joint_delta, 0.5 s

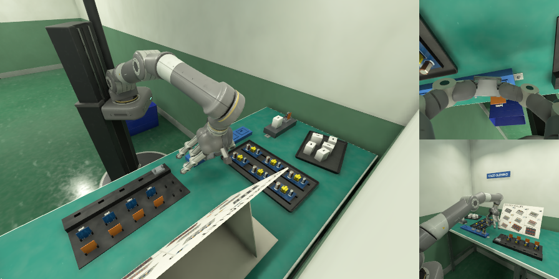R joints 46 62 -7 35 -33 130 63, 529 -467 92, -12 34 -93, -94 -35 -1, 28, tips 0 -29 158, 30 108 170, 0 23 160, -30 108 170. Torso joints 619. Base. Camera 530 -987 564, 0 80 -61, 100 0 0

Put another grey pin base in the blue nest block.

R399292508795618175668485t500504498i500493504m500495498r500493504
